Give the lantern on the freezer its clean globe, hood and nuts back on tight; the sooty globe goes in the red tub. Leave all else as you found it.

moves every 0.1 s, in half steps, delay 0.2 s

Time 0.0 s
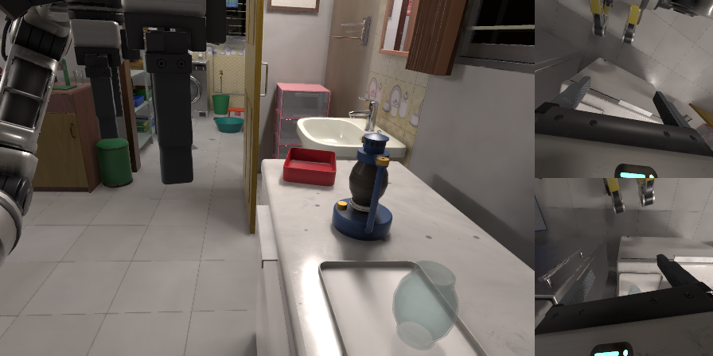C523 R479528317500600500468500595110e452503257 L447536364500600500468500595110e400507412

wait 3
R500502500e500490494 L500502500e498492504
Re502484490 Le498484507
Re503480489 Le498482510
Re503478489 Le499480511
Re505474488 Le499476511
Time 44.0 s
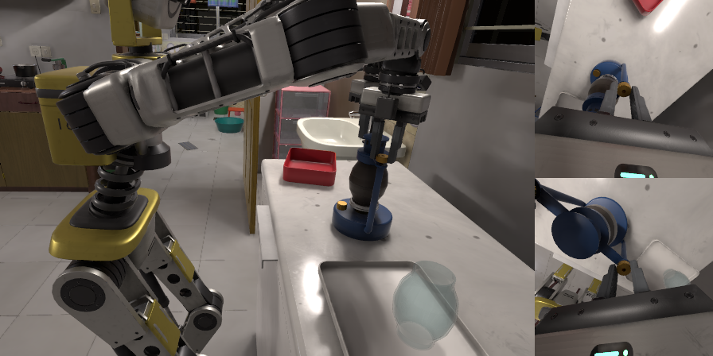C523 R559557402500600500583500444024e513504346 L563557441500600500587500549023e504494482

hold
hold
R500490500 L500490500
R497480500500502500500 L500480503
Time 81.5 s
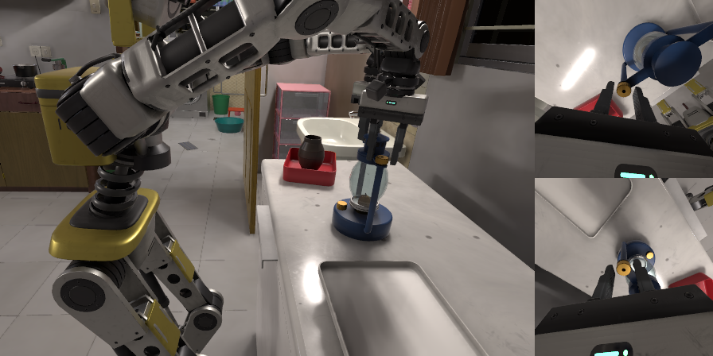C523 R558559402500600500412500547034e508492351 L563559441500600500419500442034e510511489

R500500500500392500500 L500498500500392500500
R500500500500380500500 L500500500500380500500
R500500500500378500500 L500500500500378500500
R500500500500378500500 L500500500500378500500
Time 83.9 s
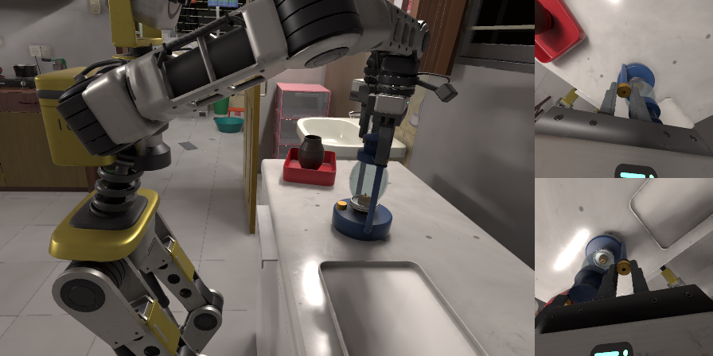C523 R558558402500600500436500423023e511499347 L563559441500600500540500408023e509508489

R500500500500622500500 L499498501500622500500
R500500500500622500500 L499498501500622500500
R500500500500618500500 L500498500500618500500
R500500500500598500500 L500498500501598499500
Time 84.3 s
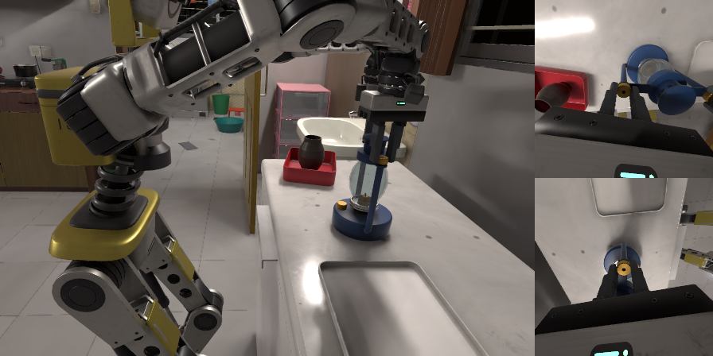C523 R558558402500600500400500491023e510495349 L563559441500600500464500407023e510509489

R500500500500566500511 L501498501500566500512
R500500500500514500500 L501498501500514500500
R500500500500462500500 L499498501500462500500
R500500500500418500500 L499502499500418500500e494484500
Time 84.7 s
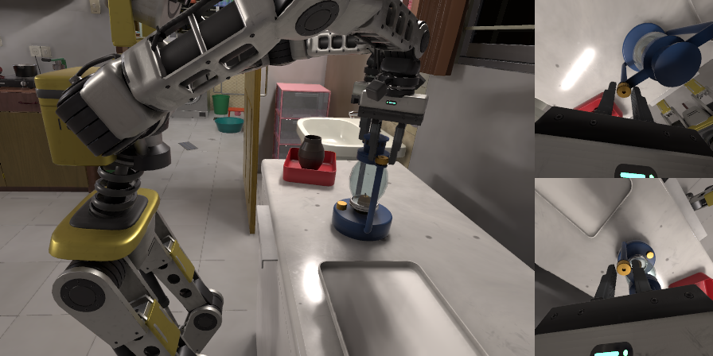C523 R558558402500600500413500549034e508492351 L563558441500600500417500444035e510511489

R500500500500392500500 L500502500500392500500
R500500500500380500500 L500500500500382500500
R500500500500378500500 L500500500500378500500
R500500500500378500500 L500500500500378500500
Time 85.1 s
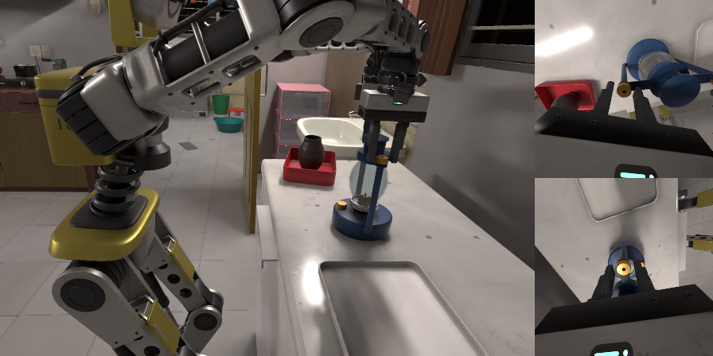C523 R558558402500600500403500478034e510496349 L563558441500600500476500403035e509509489

R500500500500378500500 L499500499500378500500
R500500500500378500500e505512493 L500500500500378500500
R501500499501378499500 L500500500500378500500
R500500500501378499500 L500500500500378500500
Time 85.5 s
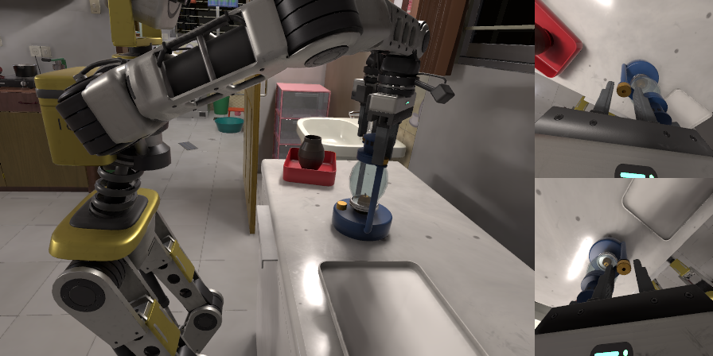C523 R558558402499600500457500410034e512500347 L563558441500600500561500421035e509506489

R500500500499378499500 L500500500501378501500
R500500500499378499500 L500500500500378500500
R500500500500382500500 L500500500500382500500
R500500500500404500500 L500500500500402500500
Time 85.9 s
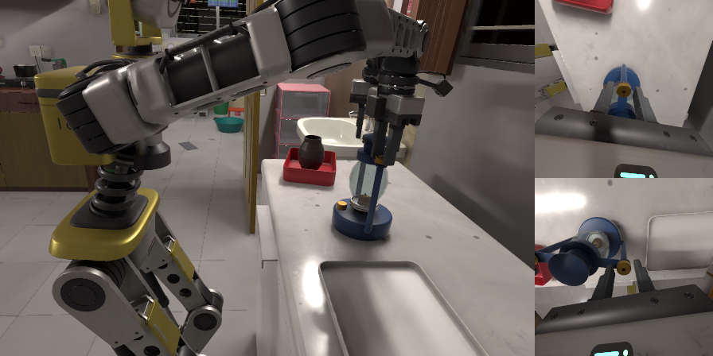C523 R558558402500600500533500406034e513503346 L563558441500600500599500487035e508504488

R500500500500434500466 L500500500500434500465
R500500500500486500500 L500500500500486500500
R500502500500538500500e496490501 L500500500500538500500
R500502500500582500500 L500500500500582500500
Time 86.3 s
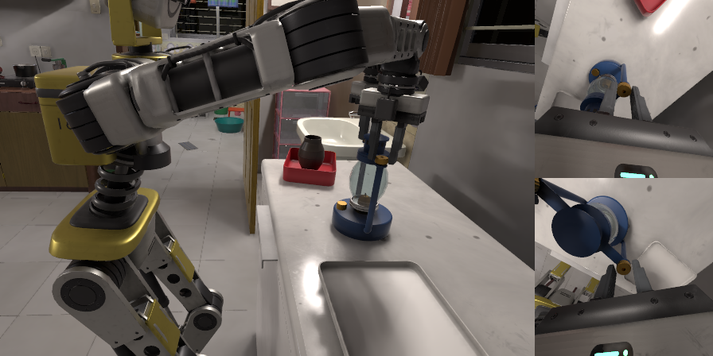C523 R558558402500600500581500441022e514506345 L563558441500600500589500546024e507502487

R500502500500608500500 L500500500500608500500
R500500500500620500500 L500500500500620500500
R500500500500622500500 L500500500500622500500
R500500500500622500500e493480507 L500500500500622500500
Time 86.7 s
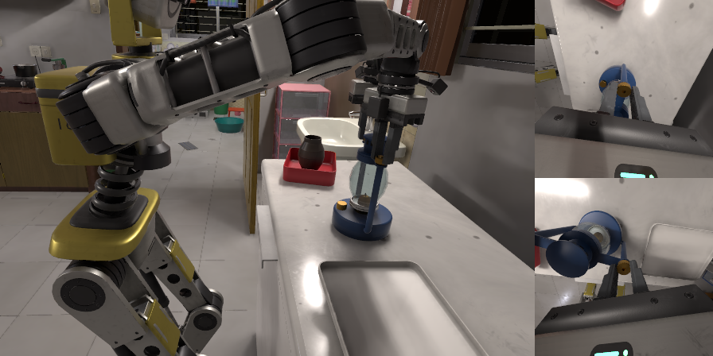C523 R558558402500600500520500402022e513503346 L563559441500600500597500474023e508505488

R500500500500622500500 L500500500500622500500
R500500500500622500500 L500500500500622500500
R500500500500622500500 L500500500500622500500
R500500500500622500500e491478511 L500500500500622500500e500504500
